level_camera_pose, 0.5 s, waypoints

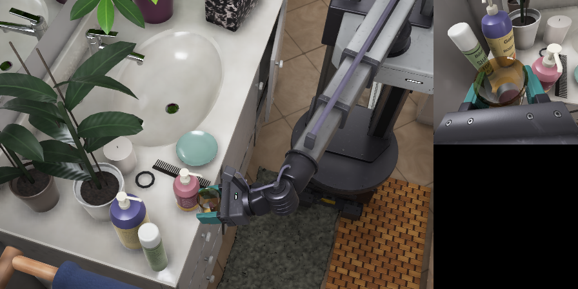R -50 1091 528, -94 35 5, 6 1 100, 53. Base. Camera 1257, -2 84 54, 100 2 0
R487773382406535505506501600053 B500500500

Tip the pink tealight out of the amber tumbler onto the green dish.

R499781391418554517525508596048
